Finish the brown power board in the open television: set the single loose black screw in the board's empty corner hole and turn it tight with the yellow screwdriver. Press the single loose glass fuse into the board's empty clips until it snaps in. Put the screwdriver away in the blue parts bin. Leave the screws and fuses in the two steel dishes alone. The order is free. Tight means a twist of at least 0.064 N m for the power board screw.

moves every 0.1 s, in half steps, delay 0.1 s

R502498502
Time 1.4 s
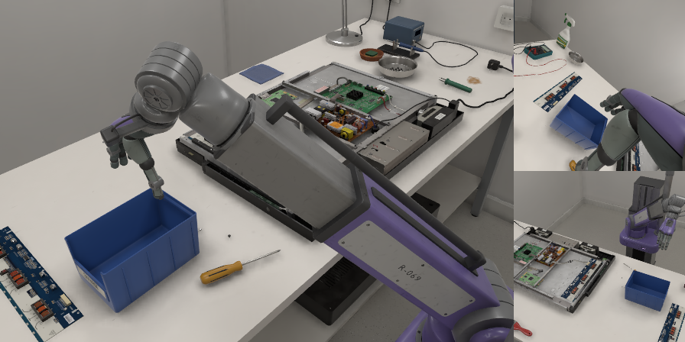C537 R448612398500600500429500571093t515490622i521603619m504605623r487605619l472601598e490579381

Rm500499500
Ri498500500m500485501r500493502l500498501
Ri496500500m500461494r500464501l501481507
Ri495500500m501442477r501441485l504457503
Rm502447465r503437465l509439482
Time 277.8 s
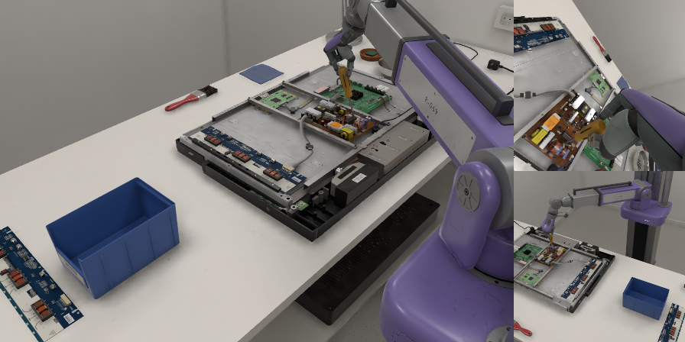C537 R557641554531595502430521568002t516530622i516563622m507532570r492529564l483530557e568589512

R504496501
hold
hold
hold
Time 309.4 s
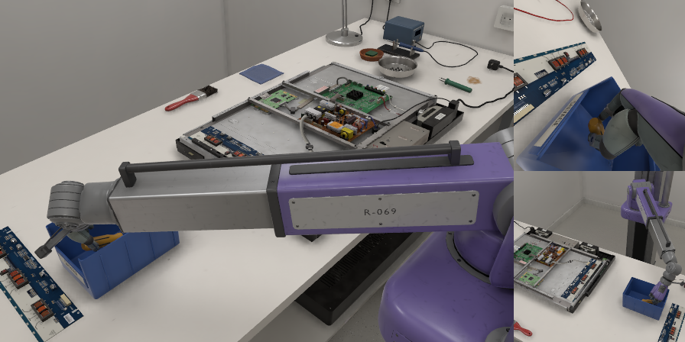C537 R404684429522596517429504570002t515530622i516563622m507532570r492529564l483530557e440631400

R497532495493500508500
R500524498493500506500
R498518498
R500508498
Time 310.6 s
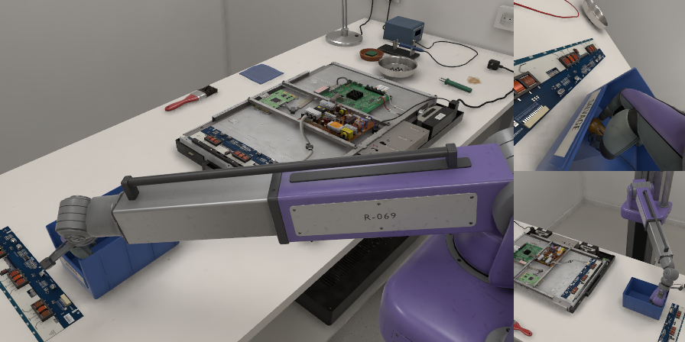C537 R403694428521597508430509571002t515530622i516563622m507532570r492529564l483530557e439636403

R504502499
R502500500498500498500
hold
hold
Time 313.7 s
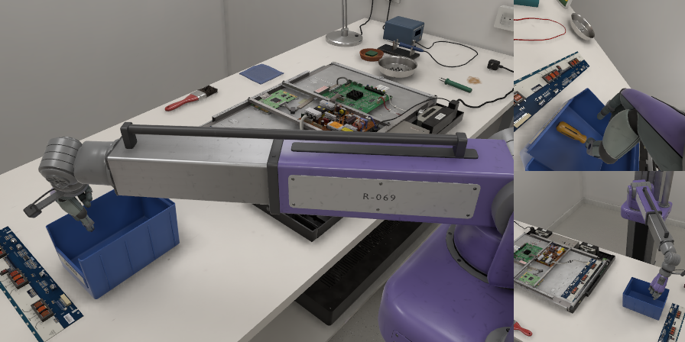C537 R406661433521598507430510571020t515521622i515575623m506536586r492531578l482532570e443606410

R549480596
R551494597501500504500
R551498597499500504500
R554500599501500504500
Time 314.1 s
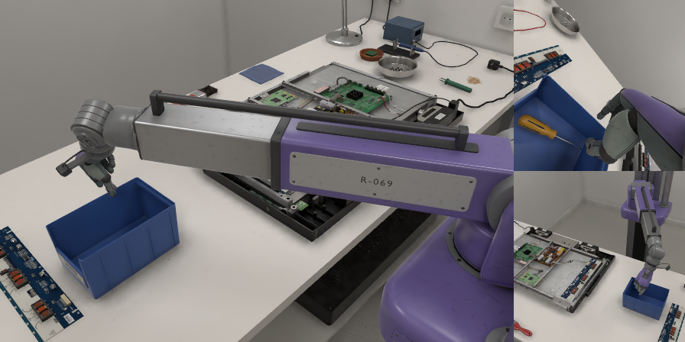C537 R416657453518598507430508571020t515521622i515575623m506536586r492531578l482532570e454605427

R554502599501500504500
R555502597501500504500
R559500594501500504500
R564498591501500506500
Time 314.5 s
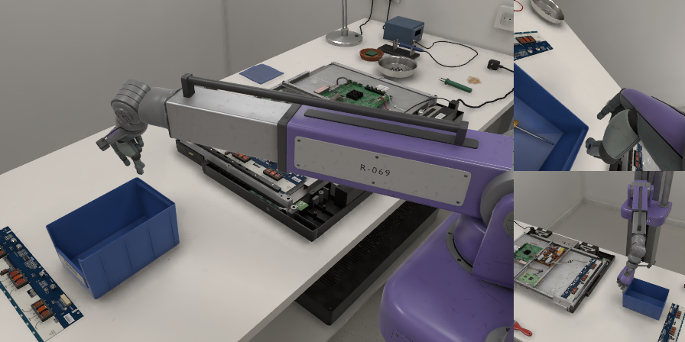C537 R427658474516599507430506571020t515521622i515575623m506536586r492531578l482532570e465606445

R569500585
R575500582501500504500
R577500582501500504500
R579500581501500504500
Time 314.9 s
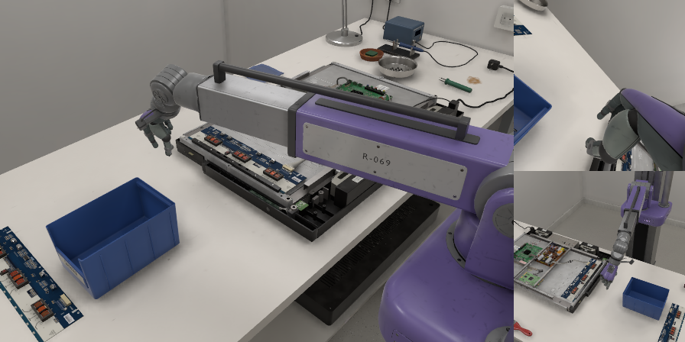C537 R441658493512599507429504571020t515521622i515575623m506536586r492531578l482532570e480607460

R578500578501500504500
R580500577501500504500
R582500577501500504500
R583500574501500504500
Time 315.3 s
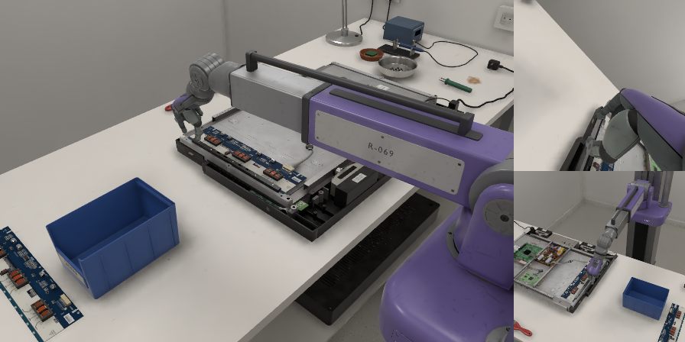C537 R460659512509599507429501570020t515521622i515575623m506536586r492531578l482532570e495607474

R585502572501500504500
R590502567501502504500
R591500562501500504500
R594500558501500504500
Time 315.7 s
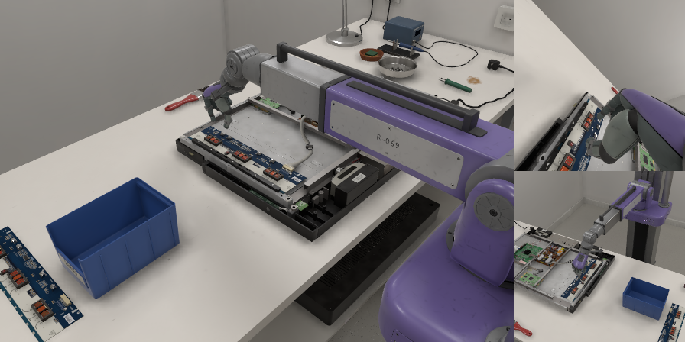C537 R475660525506600507429499571020t515521622i515575623m506536586r492531578l482532570e512608486

R598500555501500504500
R599500551501500504500
R599500551501500504500
R598502549
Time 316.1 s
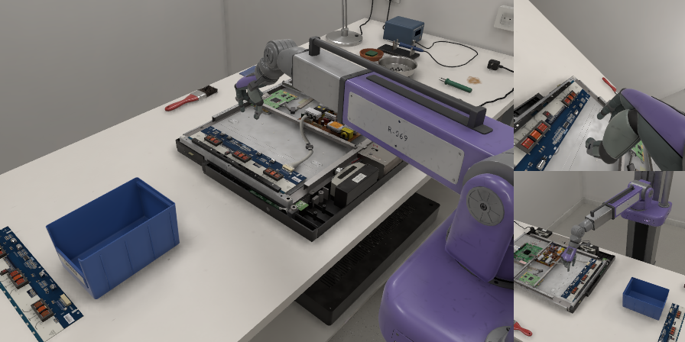C537 R496660537503600507429497570020t515521622i515575623m506536586r492531578l482532570e531610495

R598502549500500502500
R602500546501500504500
R601500540501500504500
R604502535501500504500
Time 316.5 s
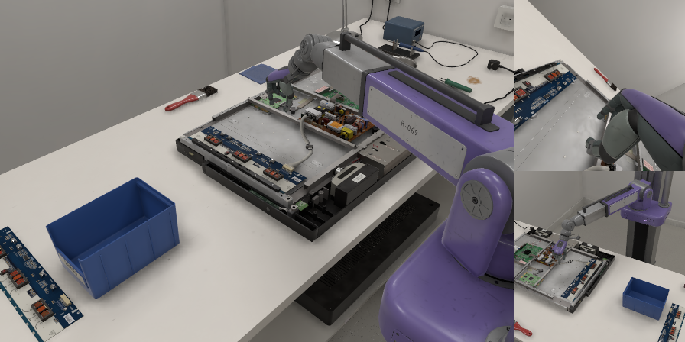C537 R517661547500600507429495570020t515521622i515575623m506536586r492531578l482532570e550611503

R607502530501500504500
R608502526
R609502522500500502500
R609500520499502504500
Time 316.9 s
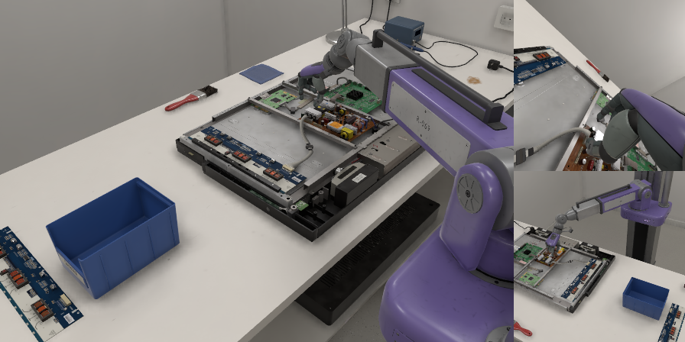C537 R539661553497600508429493570020t515521622i515575623m506536586r492531578l482532570e571612508

R608502518499500504500
R609504520501500504500
R604508519501500504500
R591516515
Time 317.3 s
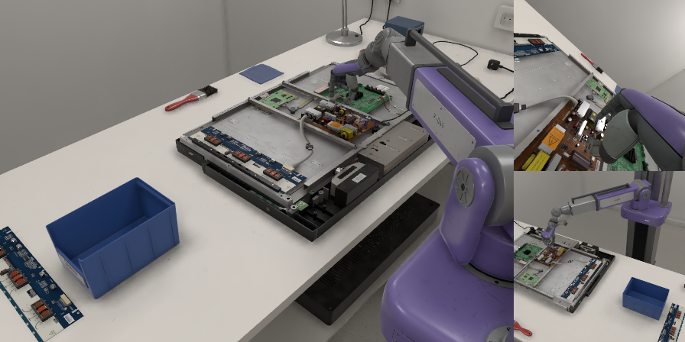C537 R563662558493599508429490570020t515521622i515575623m506536586r492531578l482532570e591614512

R568526512500500502500
R542530507
R519530504
R506518501
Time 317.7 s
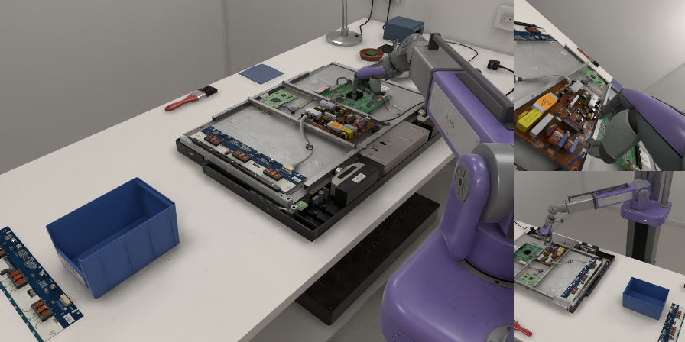C537 R575668560492599508429489570020t515521622i515575623m506536586r492531578l482532570e600619515

hold
hold
hold
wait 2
R495500497
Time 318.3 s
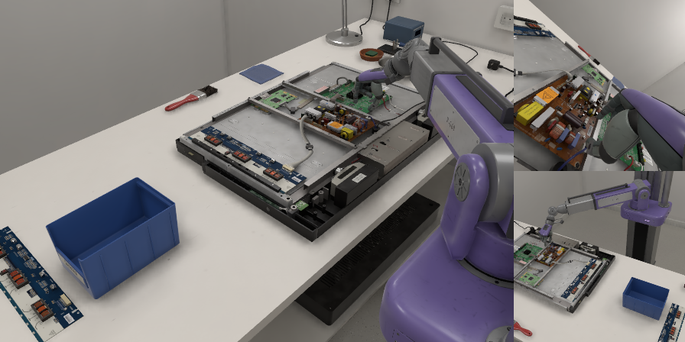C537 R576670560492599508429489570020t515521622i515575623m506536586r492531578l482532570e600620515

hold
R497498497
hold
hold
Ri500498500
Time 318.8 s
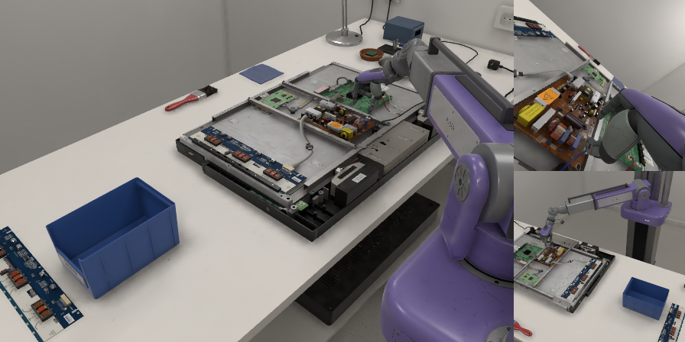C537 R575670560492599508429489570020t515521622i515574623m506536586r492531578l482532570e600620514

Rt509505501i500504500m500502503
Rt535521497i500526497m499514521r499506513l500501504
Rt550541483i504550484m497562536r494536537l494514522
Rt544558466i507556473m497600516r492584532l483548532
Rt513564456i509539475m499596491r491597506l478576514
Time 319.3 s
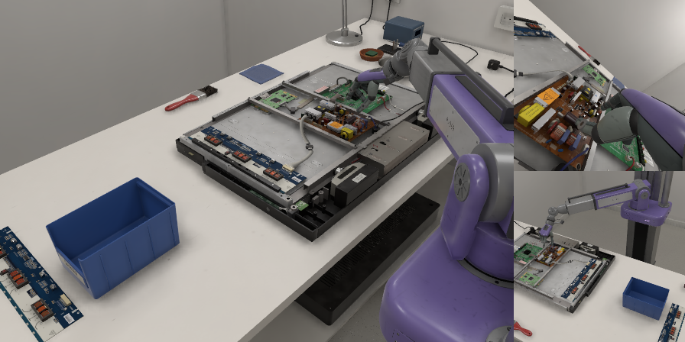C537 R575670560492599508429489570033t565556609i518619611m504588623r486563613l477546592e600620514

Rt493547465i508520482r497573486l483574491
Rt485527480i505504496m501512492l490539486
Rt489508496i500494506m501497502r501510492l497513490
Rt495491507i493470522m500474516r500492506l499499501
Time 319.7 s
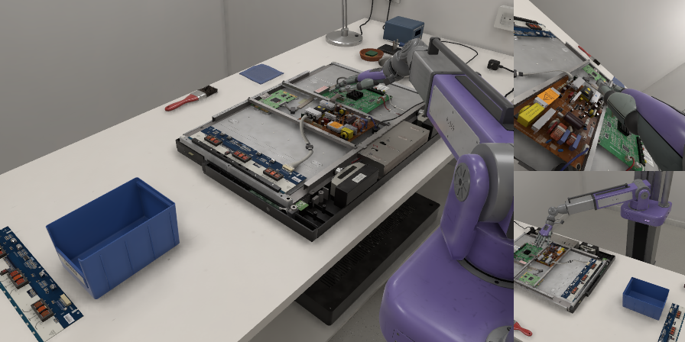C537 R575670560492599508429489570021t559603574i526636597m504641606r483635600l458613588e600620514

Rt491475513i491441526m500427513r502448518l504476513
Rt482462510i493428517m501408491r506409500l514439509
Rt471455499i498444505m502423472r508411474l520425487
Rt475466494i502462496m502462472r505445466l517442471
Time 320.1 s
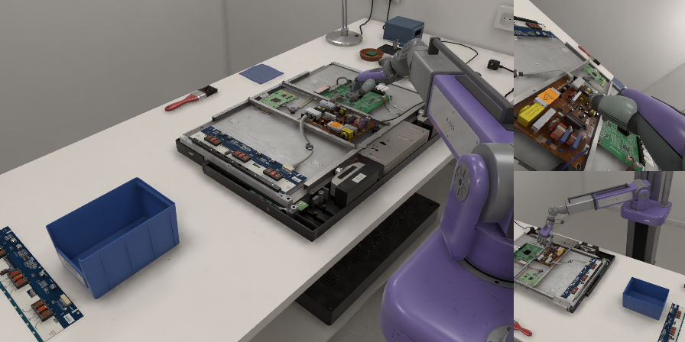C537 R575670560492599508429489570000t540569586i516565622m505551607r488552607l469559600e600620514

Ri501486497m501486482l511475476
Rt493491498m501495492r501495492l506494487
R500500498m501496494r501497492l502498494
R500506498t498498499i500498499
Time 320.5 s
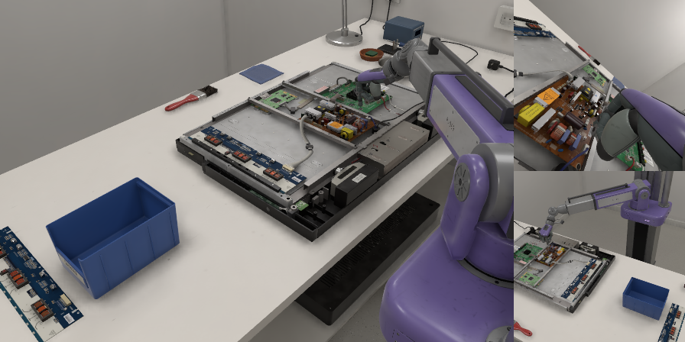C537 R575670560492599508429489570000t524546582i517552620m506538589r491533583l480533573e600620514

R502516500i500498499m500499498
R504528499498500498500t499499499
R504538499t499499498i500498500
R502534498i500497499
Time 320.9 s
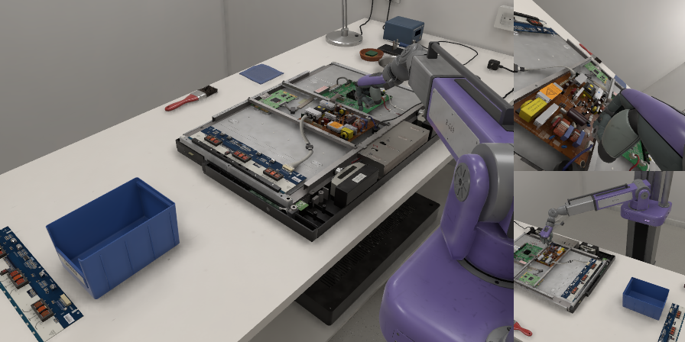C537 R576677560493600507429490570000t522545581i518550619m506536587r491531578l480532571e600625515

R500524498t499500499i500498500
R500514498i500501500
hold
Rt499500500
